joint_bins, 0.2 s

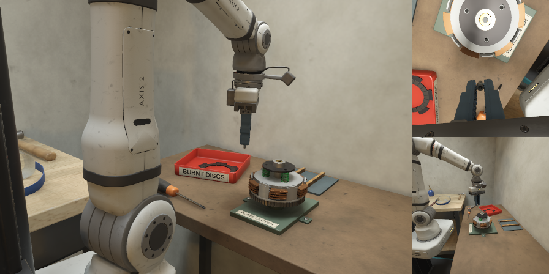R joints -16 -3 118 1 65 66, 410 103 168, 0 1 -100, -77 -64 -1, 10. Torso joints 392. Camera -158 -445 384, 61 75 -26, 78 -63 2

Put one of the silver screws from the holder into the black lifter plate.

147 133 126 128 125 109 1 128
